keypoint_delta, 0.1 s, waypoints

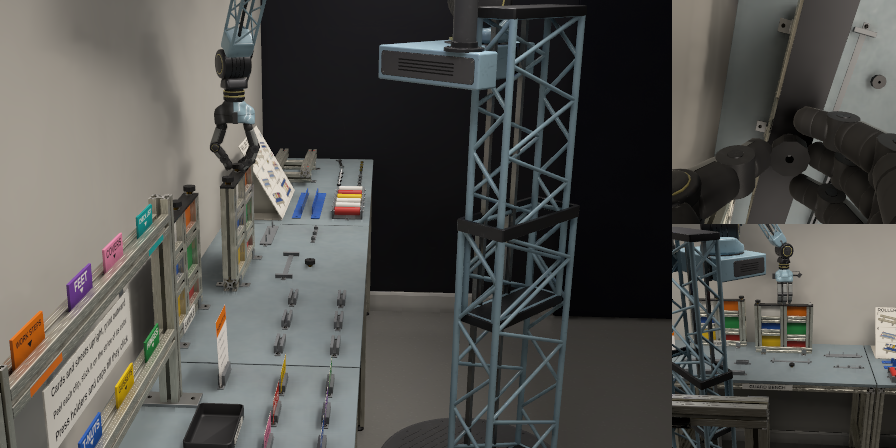R -281 514 2348, 0 100 -1, 99 0 14, 25, tips 0 -21 175, 30 16 176, 0 27 179, -30 16 176. Base. Camera 1621, 0 28 96, 100 -1 0

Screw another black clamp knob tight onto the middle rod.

R501500499513500507486500493t500501500i500500500m500498500r500500500 B501500500
